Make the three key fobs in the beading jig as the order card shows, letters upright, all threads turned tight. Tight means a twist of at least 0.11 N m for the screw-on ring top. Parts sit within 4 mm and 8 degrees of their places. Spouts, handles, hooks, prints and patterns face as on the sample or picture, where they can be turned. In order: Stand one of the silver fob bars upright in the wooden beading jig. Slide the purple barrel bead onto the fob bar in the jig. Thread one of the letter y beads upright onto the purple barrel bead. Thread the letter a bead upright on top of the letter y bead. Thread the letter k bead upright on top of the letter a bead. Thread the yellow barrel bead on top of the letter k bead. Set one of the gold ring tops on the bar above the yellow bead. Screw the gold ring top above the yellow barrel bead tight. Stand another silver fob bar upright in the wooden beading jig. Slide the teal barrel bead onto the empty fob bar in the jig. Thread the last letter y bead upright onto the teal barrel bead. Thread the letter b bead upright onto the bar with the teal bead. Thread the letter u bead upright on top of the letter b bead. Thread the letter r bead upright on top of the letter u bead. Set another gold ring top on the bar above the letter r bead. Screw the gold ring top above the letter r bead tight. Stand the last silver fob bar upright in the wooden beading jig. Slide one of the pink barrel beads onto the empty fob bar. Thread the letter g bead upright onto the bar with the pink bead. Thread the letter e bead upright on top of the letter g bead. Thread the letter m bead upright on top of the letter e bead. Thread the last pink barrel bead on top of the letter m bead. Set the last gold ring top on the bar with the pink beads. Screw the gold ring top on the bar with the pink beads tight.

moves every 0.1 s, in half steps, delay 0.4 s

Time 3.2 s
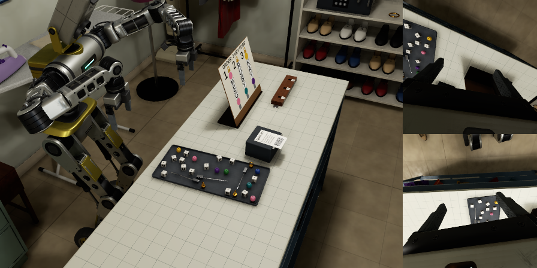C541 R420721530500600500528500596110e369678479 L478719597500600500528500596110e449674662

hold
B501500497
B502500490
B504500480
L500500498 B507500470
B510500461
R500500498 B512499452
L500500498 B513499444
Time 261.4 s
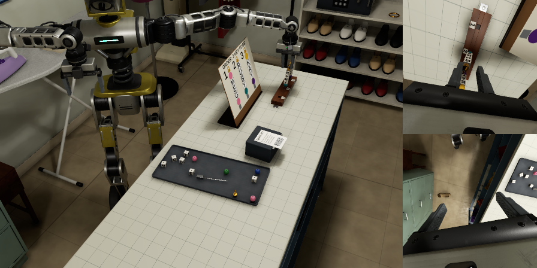C541 R388701545500600500600500506110e317648558 L595746655501600499408502539030e523682660

L500516502501458504500e506514491
L502516502499412504500
L502516500499394504500
L502516502501392504500
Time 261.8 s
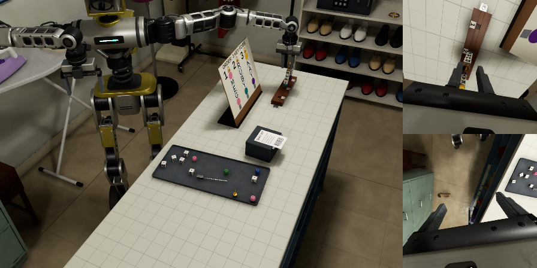C541 R388701545500600500600500506110e317648558 L595746655502600500408502539030e523682660

L502516500502392502500
L502516500500392502500
L500516500497392504500e506510491
L500516500497392504500e503512493
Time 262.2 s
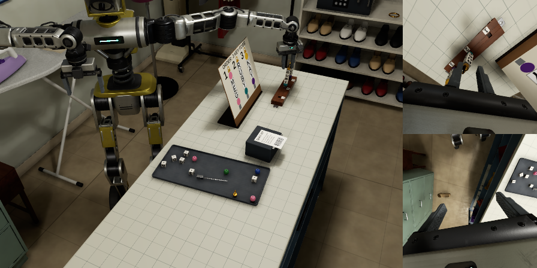C541 R388701545500600500600500506110e317648558 L595746655501600500402501478030e523683659

L502516498500392502500e503508493
L502516498500392502500
L503516496498392502500
L503516496496392501500
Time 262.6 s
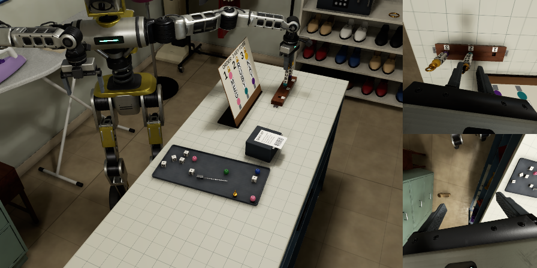C541 R388701545500600500600500506110e317648558 L596746655501600500448501415030e524683658

L505516497496392499500
L505516497498396500500
L507518497498414500500
L507518497498436500479
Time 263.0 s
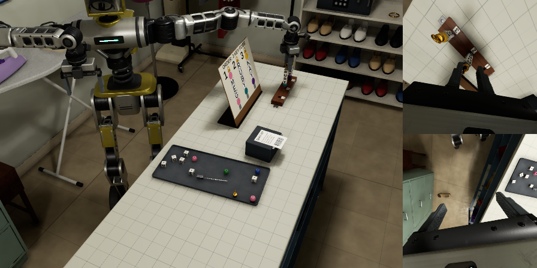C541 R387701545500600500600500506110e317648558 L596746655500600501526501403030e525682656

L507518497498466500500
hold
hold
L504518499
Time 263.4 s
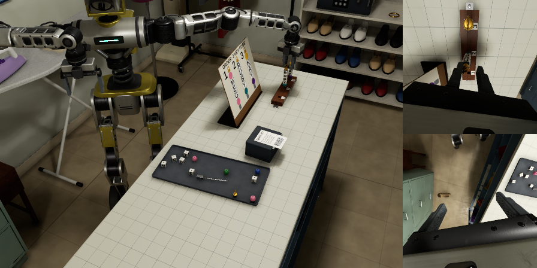C541 R387701545500600500600500506110e317648558 L596746655500600501582501442030e525682654

L500520498
L498520500e490508519
L498520502e493510517
L498520502500500500500
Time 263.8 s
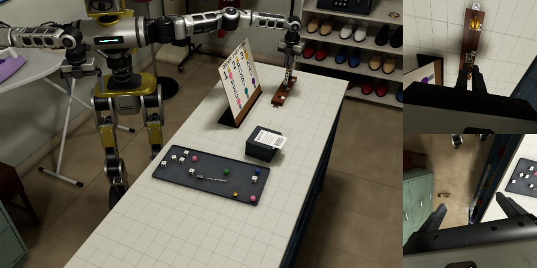C541 R387701545500600500600500506110e317648558 L596746655499600500587501450011e526682653

L496518501
L496518501500508500500
L498518500500546500500
L500518500500586500500
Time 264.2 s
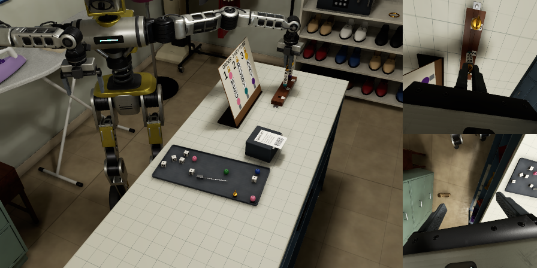C541 R387701545500600500600500506110e317648558 L595746655500600500587500451011e525682656

L502518500500606500500
L502518500500610502500
L502518500502610502500
L502518500500610500500e497516504
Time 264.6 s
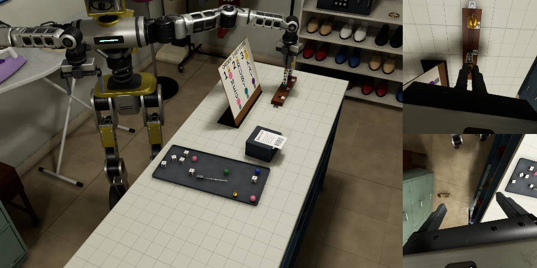C541 R387701545500600500600500506110e317648558 L594746655500600500574500433010e523681659

L502518500500612500500
L502518500500612500500
L502518500500610500500
L502518502500610500500
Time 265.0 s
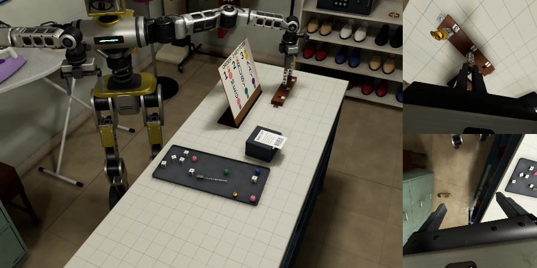C541 R387701545500600500600500506110e317648558 L594746655500600500504500400010e524681658

L502518502500610502500
L502518500500610502500
L502518500500612500500
L500518500500608500500e497510506
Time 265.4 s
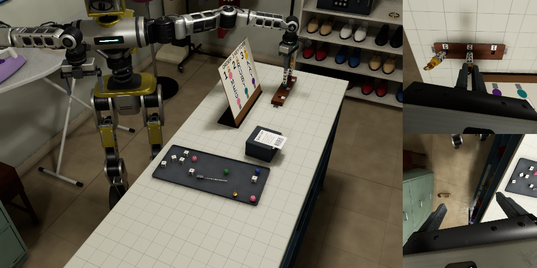C541 R387701545500600500600500506110e317648558 L594746655501600500431500428010e523682659

L500518502500588502500e500514500
L502518500500566502520e498510498
L502518500500538502500e498510498
hold
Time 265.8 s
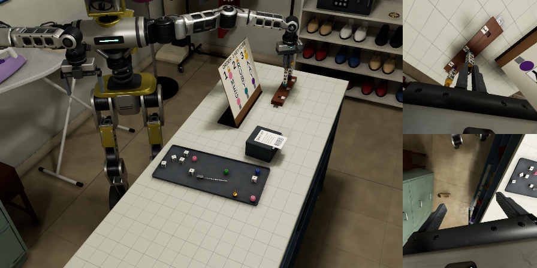C541 R387701545500600500600500506110e317648558 L594746655501600500400501500010e523682659

L500516502502504502500
hold
hold
L500516502499456504500
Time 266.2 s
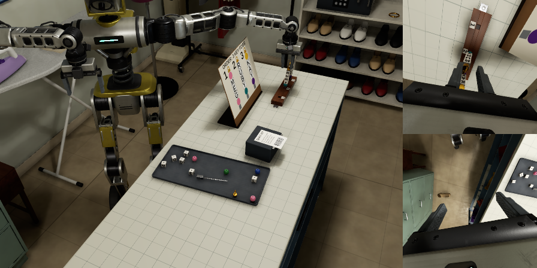C541 R388701545500600500600500506110e317648558 L595746655501600499408501539030e523683660

L500516502499412504500
L502516500500396502500
L502516500502394502500
L502516502499394504500
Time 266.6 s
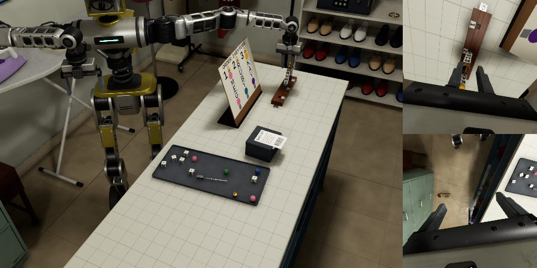C541 R388701545500600500600500506110e317648558 L595746655501600500407501536030e523683660

L502516502499394504500e504510489
L500516500499392504500e501510492
L500516498500392502500e503506494
L502516498498394502500e505508493
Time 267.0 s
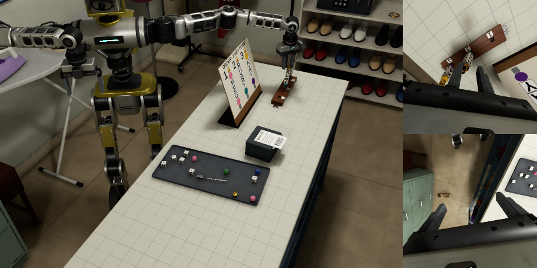C541 R388701545500600500600500506110e317648558 L595746655502600500408502460030e523682659

L502516498498394502500
L503516496498392502500
L503516496498392502500
L505516497496394499500
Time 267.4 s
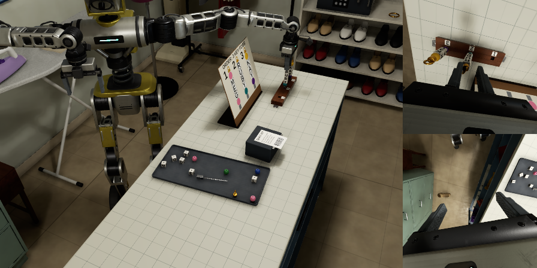C541 R388701545500600500600500506110e317648558 L596746655501600501464502407030e524683658

L505516497496398499500
L504518499498414500500
L507518497498436500479
L507518497498466500500
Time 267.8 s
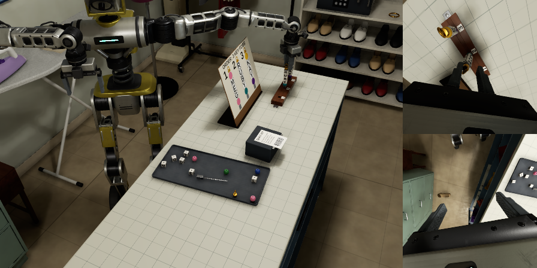C541 R387701545500600500600500506110e317648558 L596746655500600501542501409030e525682656

hold
hold
hold
L496520501
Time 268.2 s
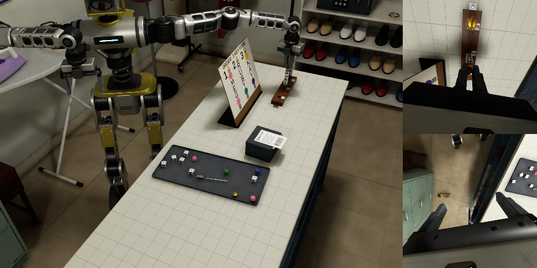C541 R387701545500600500600500506110e317648558 L596746655500600501584501446011e525682654

L489518502500508500500
L491518502500544500500e485508528
L498518502500584500500
L502518498500604500500
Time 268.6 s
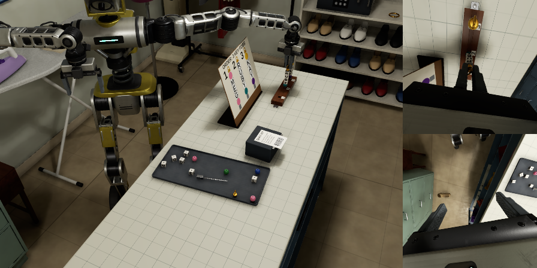C541 R387701545500600500600500506110e317648558 L596746655500600500585500448011e526682654

L502518500500610500500
L502518500500610500500
L502518502500610500500
L502518500502610500500
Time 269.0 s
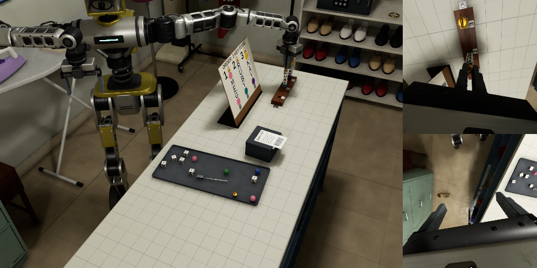C541 R387701545500600500600500506110e317648558 L594746655500600500558500419010e523682659

L502518500502610500500e500514502
L502518500500610502500
L502518502500608502500
L502518500500608500500
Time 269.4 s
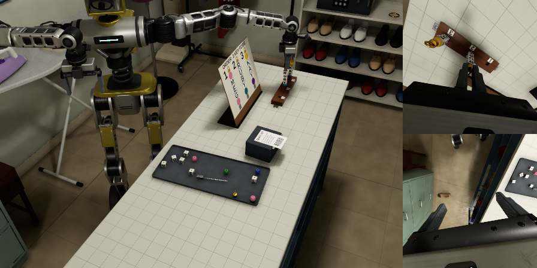C541 R387701545500600500600500506110e317648558 L594746655501600500482500402010e523682659

L502518500500610500500
L502518500500610502500
L502518500500606502500
L502518500500588502500e500516498
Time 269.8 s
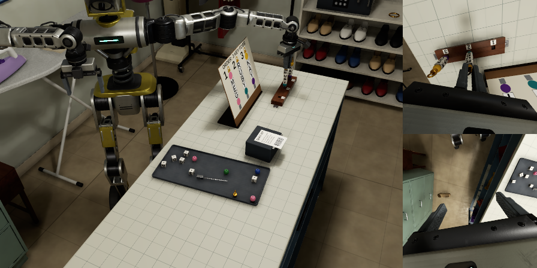C541 R387701545500600500600500506110e317648558 L594746655500600501417501444010e523683659

L502518502500566502520e496514499
L500518502500538502500
hold
hold
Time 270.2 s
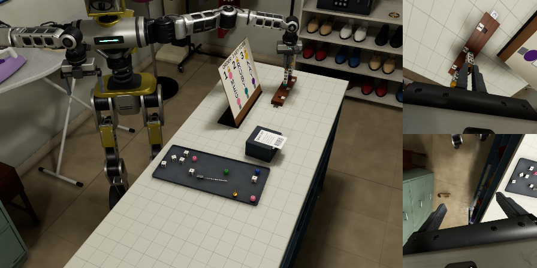C541 R387701545500600500600500506110e317648558 L594746655501600500402501517010e523682659

hold
hold
hold
L502500500500454500500
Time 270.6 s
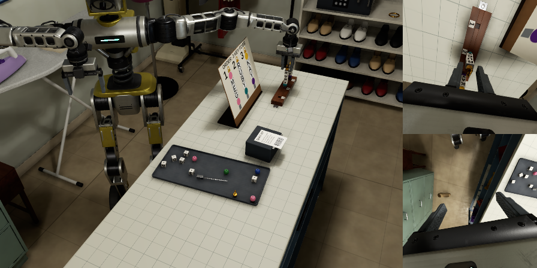C541 R388701545500600500600500506110e317648558 L595749655500600500408500539030e523684659

L500500500500408500500
L500500500500390500500
L500500500500390500500
L500500500500388500500e502502500
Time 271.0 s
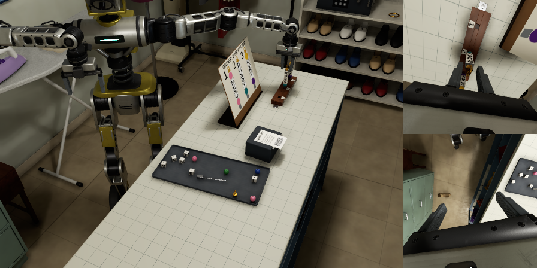C541 R388701545500600500600500506110e317648558 L595748655500600500407500536030e523684659

L500502500500388500500
L500500500500388500500
L500500500500390500500
L500502500500390500500
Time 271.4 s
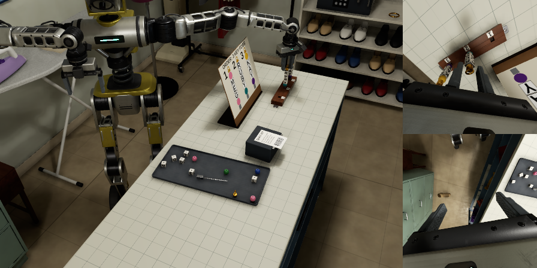C541 R388701545500600500600500506110e317648558 L595748655500600500410500457030e523683659

L500502500500388500500e502504500
L500500500500388500500
L500500500500392500500
L500500500502412500500
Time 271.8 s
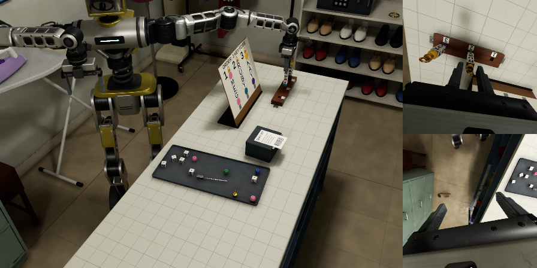C541 R388701545500600500600500506110e317648558 L595748655500600500471500404030e523683659

L500500500502436500500
L500500500500466500500
L500500500500488500500
hold
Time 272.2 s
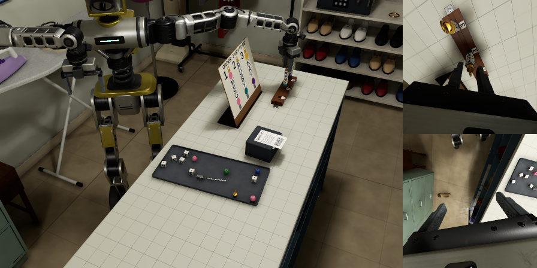C541 R388701545500600500600500506110e317648558 L595748655500600500549500413030e523683659

L500500500500500500479
hold
hold
hold
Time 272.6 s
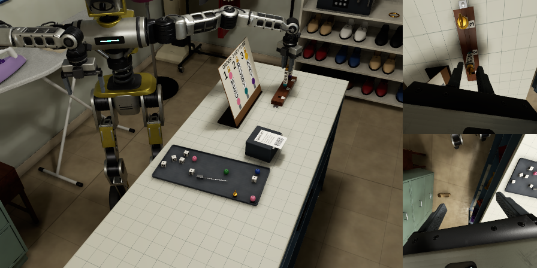C541 R388701545500600500600500506110e317648558 L595748655500600500567500426030e523682659

L500500500500508500500
L500500500500546500500
L500500500500588500500e495508503
L500500500500608500500
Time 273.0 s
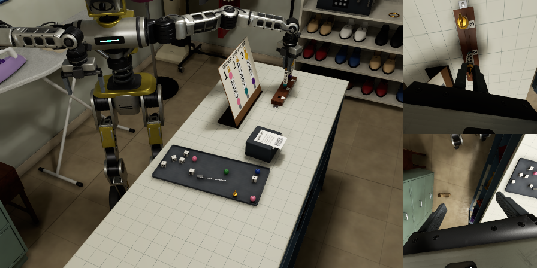C541 R388701545500600500600500506110e317648558 L595748655500600500567500426014e523682659

L500500500500610500500
L500500500500612500500
L500500500500612500500
L500500500500612500500
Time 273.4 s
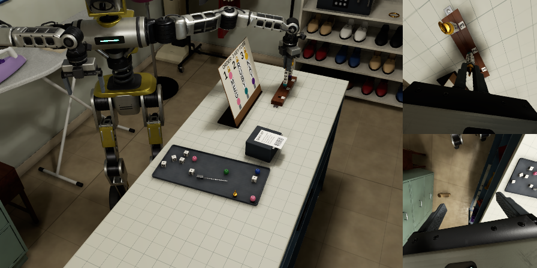C541 R388701545500600500600500506110e317648558 L595748655500600500529500404014e523683659

L500500500500612500500
L500500500500612500500e500508502
L500500500500610502500
L500500500500610502500
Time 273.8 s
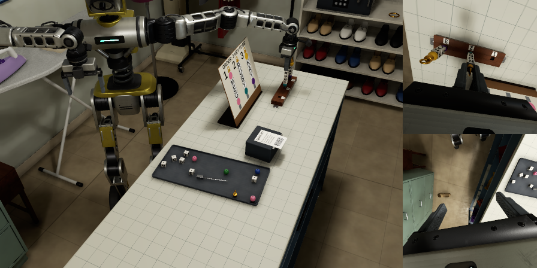C541 R388701545500600500600500506110e317648558 L595748655500600500449501414014e523683659

L498500500500608500500
L498500500500590500500
L500500500500564500516
L500500498500534502500
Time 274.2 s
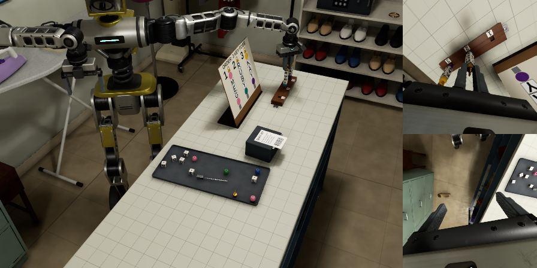C541 R388701545500600500600500506110e317648558 L595748655500600500402500480014e523684659

L500500498500512502500
L500500500500502500500
hold
hold
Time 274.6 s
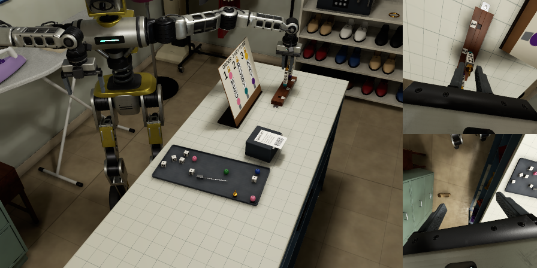C541 R388701545500600500600500506110e317648558 L595748655500600500407500537031e523683659

hold
L500500500500452500500
L500500500500406500500e500506500
L500500500500390500500
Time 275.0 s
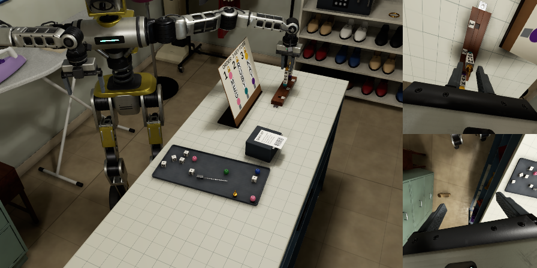C541 R388701545500600500600500506110e317648558 L595748655500600500408500540030e523683659

L500500500500388500500
L500500500500388500500
L500500500500388500500
L500500500500388500500
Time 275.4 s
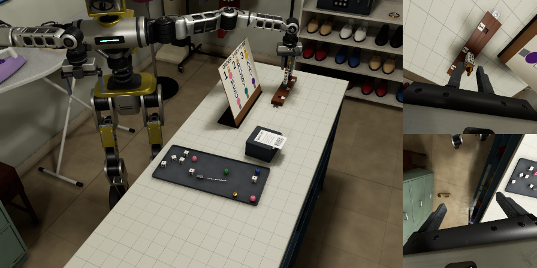C541 R388701545500600500600500506110e317648558 L595748655500600500400500496030e523684659

L500500500500388500500e498500502
L500500500500388500500
L500500500500388500500
L500500500500388500500
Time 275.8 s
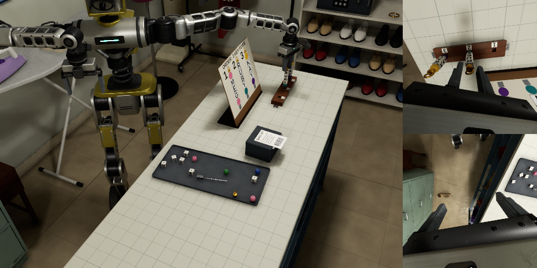C541 R388701545500600500600500506110e317648558 L595748655500600500436500423030e523683659

L500502500500388500500e500502500
L500500500500388500500
L500500500500388500500
L500500500500392500500
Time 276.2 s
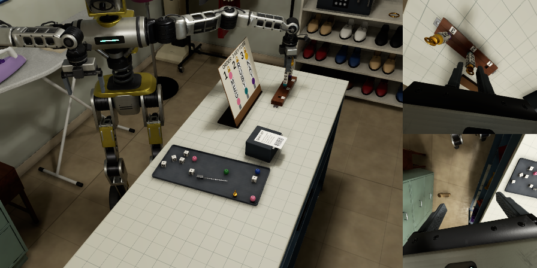C541 R388701545500600500600500506110e317648558 L595748655500600500514500401030e523683659

L500500500500404500500e500500500
L500500500500442500500
L500500500500478500500
hold
